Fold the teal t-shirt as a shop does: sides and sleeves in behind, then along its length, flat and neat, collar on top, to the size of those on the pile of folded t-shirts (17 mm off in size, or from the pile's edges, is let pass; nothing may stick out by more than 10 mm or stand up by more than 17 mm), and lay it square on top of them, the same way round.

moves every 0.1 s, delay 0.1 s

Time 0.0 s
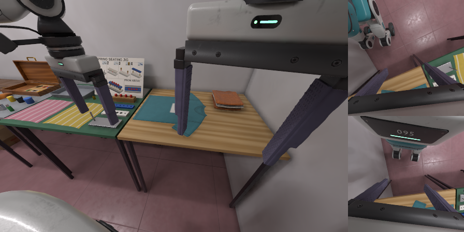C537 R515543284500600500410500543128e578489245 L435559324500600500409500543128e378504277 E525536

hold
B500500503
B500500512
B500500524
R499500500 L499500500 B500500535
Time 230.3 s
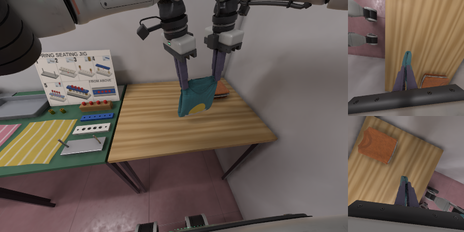C546 R539565364515599505542499409006e571501298 L505565349520598507458502591006e442508288 E493546

R500500500
hold
hold
hold
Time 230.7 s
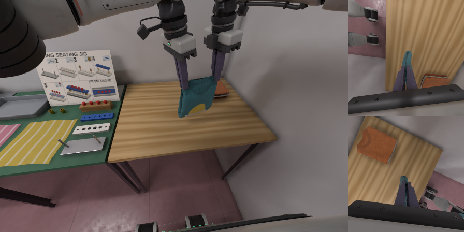C546 R539565364515599505541498409006e571501298 L505565349520598507458502591006e442508288 E493546

R501500501
hold
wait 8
B501500500
B507500495
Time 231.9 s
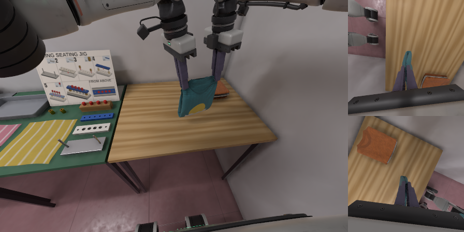C546 R539565364515599505541498409006e571501298 L505565349520598507458502591006e442508288 E493546

B518500487
L500501501 B532499477
R501501502 B544499468
L501501501499501500500 B553498461
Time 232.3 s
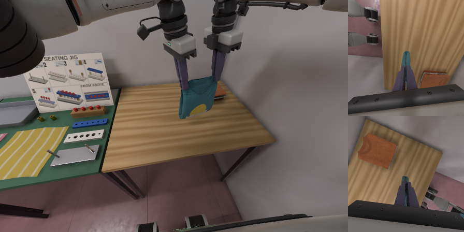C546 R539565364515599505542498409006e571501298 L505565349520598508458501591006e442508288 E493546

R501501501 B558498457
R501501500 B561497455
B560497455
B556498458
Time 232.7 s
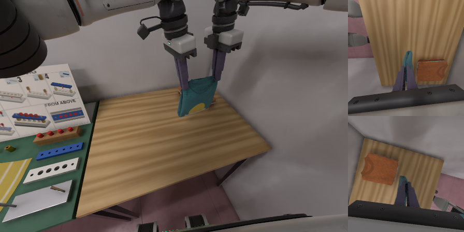C546 R539565364515599505542498409006e571501298 L505565348520598507459502591006e443508288 E493546

B548499464
B538499472
B525499481
L500499499 B512499490
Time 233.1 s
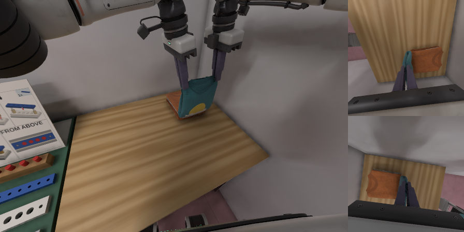C546 R539565364515599505542498409006e571501297 L505565348520598506459502591006e443508287 E493546

R499498499
L499499499501500500500
hold
hold
